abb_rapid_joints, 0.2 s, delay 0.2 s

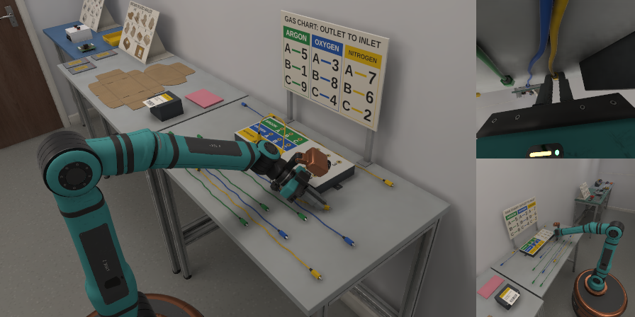R joints 1 -4 121 -66 50 98, 667 -170 897, 42 -71 -57, 86 51 0, 13. Base. Camera 20 -823 1717, 41 71 -57, 83 -55 -8
MoveAbsJ [1.3,-4.1,121.2,-65.8,49.7,98.2], vmax, fine, tool0;
g_MoveTo 13.3;
Set_base [0.0,0.0,0.0];

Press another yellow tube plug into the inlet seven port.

MoveAbsJ [1.4,-4.8,115.2,-56.0,54.9,88.9], vmax, fine, tool0;
g_MoveTo 0.0;
